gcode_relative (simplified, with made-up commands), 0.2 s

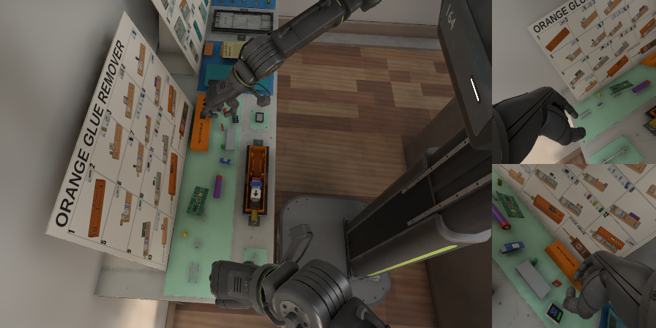R 446 -162 30, 0 0 -100, 98 19 0, 6, tips 14 26 91, 15 52 92, 5 37 63, -8 34 55, -18 32 50. L 382 220 128, 1 -21 -98, -100 0 -1, 9, tips 12 -24 105, 13 -55 105, 6 -36 62, -8 -34 55, -18 -32 50. Base. Camera 369 298 687, 1 -45 -89, -100 -6 2

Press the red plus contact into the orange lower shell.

T1 G91 G1 X-1.1 Y4.7 Z-1.4 A0.1 B0.3 C-0.2 S5.5
T2 G91 G1 X0.0 Y0.0 Z0.0 A0.0 B0.0 C0.0 S9.5
